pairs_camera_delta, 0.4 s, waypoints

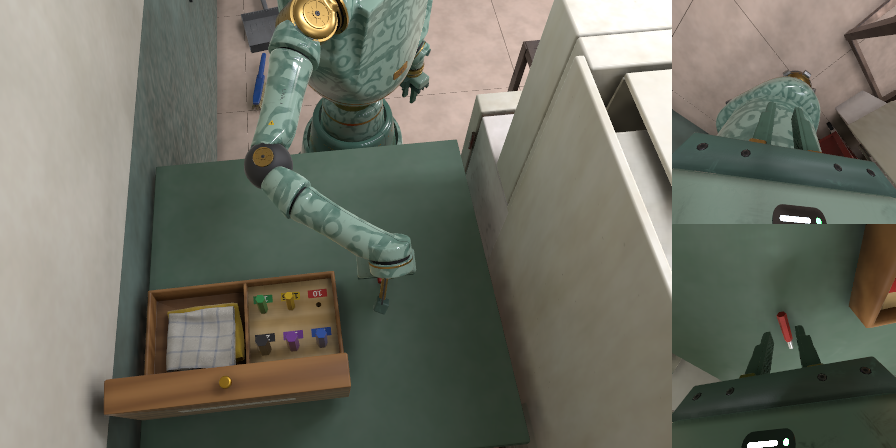R 97 97 1300, 0 20 98, -100 9 -1, 31. L 241 -422 2047, 2 49 87, 67 64 -37, 24. Base. Camera 2086, -2 -50 -87

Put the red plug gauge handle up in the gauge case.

R: position x=+1 y=+18 z=+27 rotation rx=+1.2 ry=-0.4 rz=+0.2 | L: position x=+1 y=+0 z=+0 rotation rx=-0.5 ry=+0.6 rz=-0.5 | base forward=+0 left=+0 turn_left=+0.0
